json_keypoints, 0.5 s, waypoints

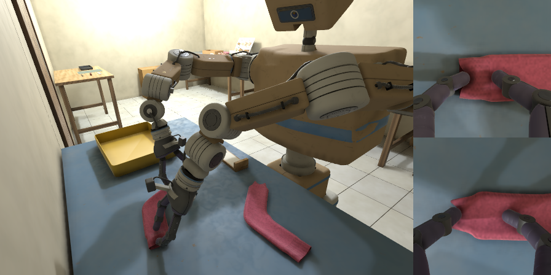R 473 -91 18, -10 36 -93, 93 36 4, 47, tips 0 -32 146, 0 31 147. L 604 66 19, 50 -17 -85, -21 -98 7, 24, tips 0 19 146, 0 -22 146. Base. Camera 695 469 450, -46 -78 -43, -85 53 -5
{"right": {"points": [484.4, -134.8, 128.8, 441.7, -103.0, 16.3, 503.8, -79.1, 19.2], "thumb": [0.0, -32.1, 146.1], "index": [0.0, 31.1, 146.8]}, "left": {"points": [543.4, 86.9, 120.7, 599.4, 44.6, 20.8, 608.6, 87.9, 17.5], "thumb": [0.0, 19.1, 146.0], "index": [0.0, -21.9, 146.2]}, "base": [0.0, 0.0, 0.000]}

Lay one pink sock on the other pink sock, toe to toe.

{"right": {"points": [494.8, -130.7, 128.4, 460.3, -95.8, 16.1, 506.4, -78.0, 18.4], "thumb": [0.0, -23.0, 146.1], "index": [0.0, 21.8, 146.8]}, "left": {"points": [544.0, 81.5, 121.6, 600.4, 47.7, 20.2, 606.1, 75.8, 18.1], "thumb": [0.0, 9.5, 146.0], "index": [0.0, -14.6, 146.2]}, "base": [0.5, 0.2, 0.000]}
